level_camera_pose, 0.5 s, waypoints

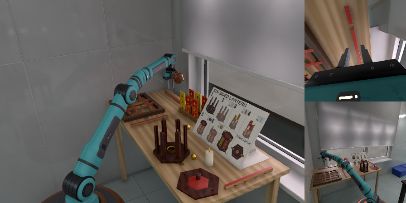R 99 738 1983, 0 100 0, 91 0 41, 33. Base. Camera 833, -3 40 92, 100 6 0
R525685746500600500591500541033 B500500500

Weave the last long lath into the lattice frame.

R525704746
